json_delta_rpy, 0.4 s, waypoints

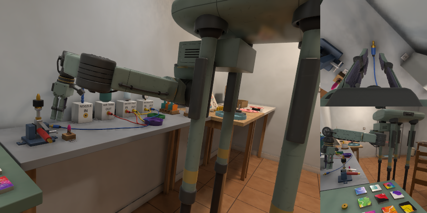R 700 282 62, 14 12 -98, 66 -75 0, 30. Base. Camera -146 640 259, 61 -78 -14, -77 -63 9

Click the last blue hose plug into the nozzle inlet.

{"arm": {"position": {"x": 2.1, "y": -0.5, "z": -38.6}, "rotation": {"roll": 0.0, "pitch": 0.0, "yaw": 0.5}}}
